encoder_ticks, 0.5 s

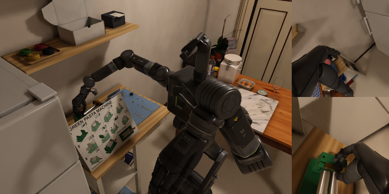R joints 51 90 -70 81 106 -35 -22, 412 -603 143, 0 -2 -100, 100 6 0, 23, tips 8 26 124, 32 60 126, 13 69 125, -10 41 62, -22 41 56. L joints 114 36 -48 63 63 -113 17, 515 322 622, 0 0 -100, -100 0 0, 96, tips 15 12 123, 21 -106 124, 4 -106 125, -13 -107 122, -28 -104 102. Torso joints 361. Base. Camera 746 514 1090, -50 -62 -61, -77 63 -2
2629,3074,1252,2966,3252,1645,1801,23,8,26,124,32,60,126,13,69,125,-10,41,62,-22,41,56,3341,2458,1498,2763,2764,758,2240,96,15,12,123,21,-106,124,4,-106,125,-13,-107,122,-28,-104,102,361,0,0,2048

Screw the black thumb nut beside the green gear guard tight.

2628,3074,1252,2965,3254,1646,1799,2,15,40,122,25,54,124,10,58,124,-10,42,62,-22,41,56,3341,2457,1498,2763,2764,758,2241,96,15,12,123,21,-106,124,4,-106,125,-13,-107,122,-28,-104,102,361,0,0,2048
